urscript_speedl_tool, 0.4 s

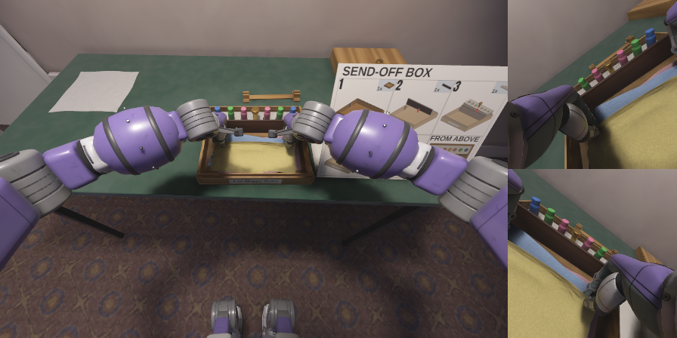R 108 481 402, 0 100 3, 0 -3 100, 0, tips 16 33 124, 23 47 124, 5 49 125, -13 49 121. L -98 480 405, 0 100 3, 0 3 -100, 0, tips 13 -38 125, 17 -51 125, 3 -51 125, -13 -50 122. Base. Head 0 58. Camera 1295, 0 85 53, 100 0 0

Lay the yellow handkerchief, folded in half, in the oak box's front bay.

speedl(in_tool([-0.002, 0.012, -0.002, -0.11, 0.00, 0.00]), a=5) # right
rq_move(202) # right
set_thumb([-0.002, -0.037, 0.010]) # right
set_index([-0.001, 0.034, 0.000]) # right
set_middle([-0.001, 0.036, 0.002]) # right
set_ring([0.000, 0.022, 0.000]) # right
speedl(in_tool([-0.001, -0.010, -0.002, 0.13, 0.00, 0.00]), a=5) # left
rq_move(199) # left
set_thumb([-0.003, 0.048, 0.010]) # left
set_index([0.000, -0.040, 0.002]) # left
set_middle([0.000, -0.027, 0.004]) # left
set_ring([0.000, -0.023, 0.000]) # left
set_base([0.000, 0.000, 0.000])
set_head([0.00, 0.00])
